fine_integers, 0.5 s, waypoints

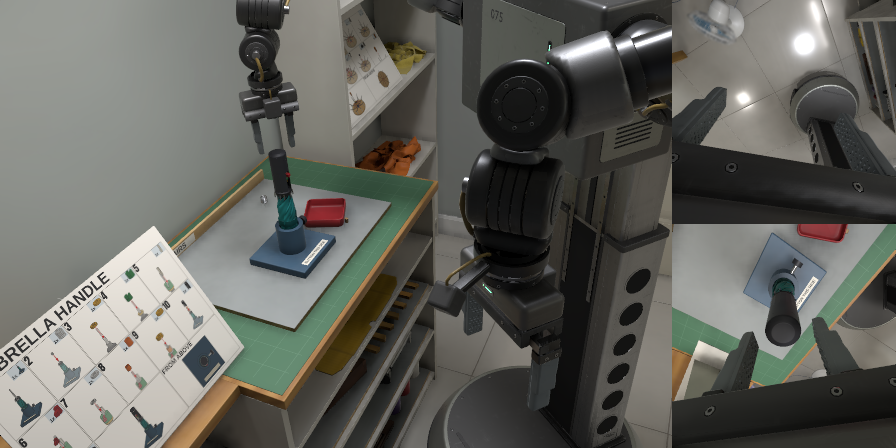R 475 -347 300, 0 0 -100, -100 8 0, 56. L 453 441 382, 0 0 -100, 0 -100 0, 110. Base. Camera 757 845 902, -26 -79 -56, -92 37 -10
47492,-34686,29992,-21303,23073,23,5610,45297,44138,38214,31416,13,3,11000,0,0,0

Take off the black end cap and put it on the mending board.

47665,-34618,28379,-21320,23020,10,5422,45342,44175,38177,31413,12,-3,11000,3,0,-1
